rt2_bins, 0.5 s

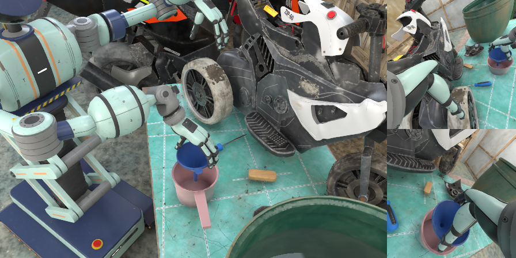R 622 119 178, 0 0 -100, 98 17 0, 96, tips 15 -15 122, 21 109 123, 4 109 123, -12 106 122. L 456 410 372, -3 -11 -99, -100 -2 3, 96, tips 15 9 124, 21 -103 125, 4 -104 125, -12 -104 122. Camera 1019 -464 931, -42 60 -68, 81 58 1

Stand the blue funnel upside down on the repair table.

0 117 116 197 165 132 124 5 128 128 128 128 128 128 128 128 128 128 128 128 136 86 124 70 141 140 29 128 125 128 128 132 128 128 132 128 128 134 128
